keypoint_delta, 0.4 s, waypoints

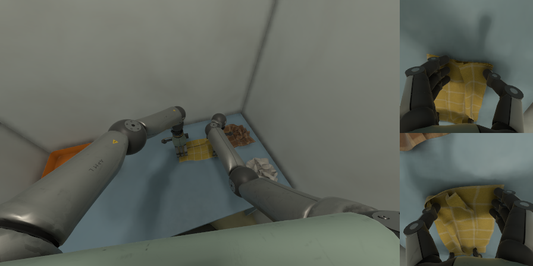R 93 773 499, -2 100 -1, 22 -1 -98, 101, tips 0 -61 144, 23 59 146, 0 57 147, -23 55 147. L -116 769 478, 1 100 -2, -24 2 97, 64, tips 0 42 145, 23 -40 147, 0 -40 147, -23 -40 147. Base. Head -7 52. Camera 1590, 0 79 62, 100 0 0

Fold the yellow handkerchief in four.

R500501500504500484497500517t500514502i500493501m500495501r500494500 L500500500500500505502500496t500500501i500500500m500500500r500500500 B500500500 E501500
